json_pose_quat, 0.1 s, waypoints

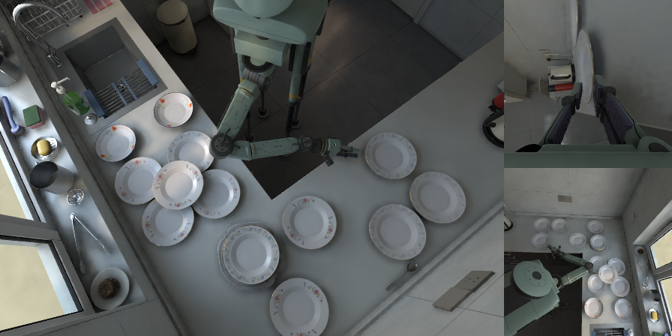R 344 508 851, -29 92 -26, 8 -25 -97, 19. Base. Camera 942 307 2053, -28 -16 -95, -37 93 -5
{"arm": {"position": [0.344, 0.508, 0.851], "rotation": [0.601, -0.784, -0.121, 0.094], "gripper": 0.019}, "base": [0.000, 0.000, 0.000]}

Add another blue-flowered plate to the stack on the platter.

{"arm": {"position": [0.340, 0.512, 0.848], "rotation": [0.600, -0.785, -0.122, 0.096]}}
